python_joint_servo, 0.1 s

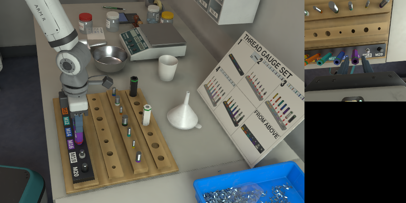R joints 10 33 120 0 27 -32, 502 -82 118, 0 0 -100, 37 -93 0, 37. Torso joints 518. Base. Camera 694 -756 782, 2 77 -63, 99 6 10
arm.servo_j([0.183, 0.575, 2.101, -0.006, 0.463, -0.554])
arm.gripper.move(0.037)
torso.move(0.518)
base.move(0.000, 0.000, 0.000)

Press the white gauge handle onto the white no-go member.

arm.servo_j([0.168, 0.531, 2.078, -0.006, 0.530, -0.522])
